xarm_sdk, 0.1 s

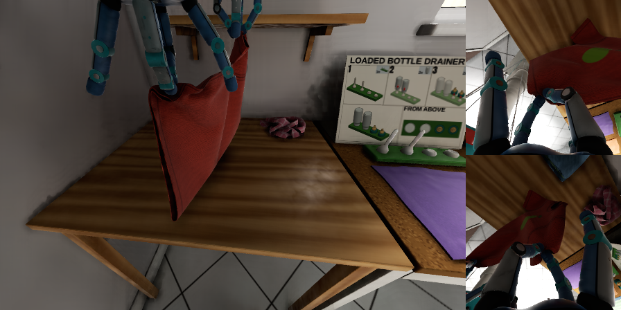R 544 -105 1085, 0 0 -100, -27 -96 0, 0, tips 0 -8 121, 75 0 122, 0 4 119, -75 0 122. L 377 17 1028, 0 0 -100, 100 -2 0, 0, tips 0 8 121, 83 0 119, 0 -5 119, -75 0 122. Base. Head -11 37. Camera 162 -17 1076, 78 -16 -61, -20 -98 0
right.set_servo_cartesian([543.6, -104.7, 1084.7, -179.9, -0.1, -15.5])
right.set_gripper_position(0)
right.move_thumb(0.0, -8.0, 121.5)
right.move_index(75.0, 0.0, 122.0)
right.move_middle(0.0, 3.6, 118.6)
right.move_ring(-75.0, 0.0, 122.0)
left.set_servo_cartesian([376.7, 17.1, 1027.7, -179.8, 0.1, 88.8])
left.set_gripper_position(0)
left.move_thumb(0.0, 7.7, 121.3)
left.move_index(82.9, 0.0, 118.9)
left.move_middle(0.0, -4.9, 118.8)
left.move_ring(-75.2, 0.0, 122.2)
base.move(0.0, 0.0, 0.0)
head.move(-11.4, 37.2)

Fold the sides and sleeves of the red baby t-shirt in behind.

right.set_servo_cartesian([531.9, -117.4, 1114.1, -180.0, 0.0, -22.0])
right.move_thumb(0.0, 13.6, 105.0)
right.move_index(75.9, 0.0, 121.9)
right.move_middle(0.0, -22.3, 96.1)
right.move_ring(-75.9, 0.0, 121.9)
left.set_servo_cartesian([375.7, 17.5, 1056.4, -179.7, 0.1, 82.3])
left.move_thumb(0.0, -13.9, 104.2)
left.move_index(84.6, 0.0, 117.6)
left.move_middle(0.0, 21.8, 96.1)
left.move_ring(-75.1, 0.0, 122.2)
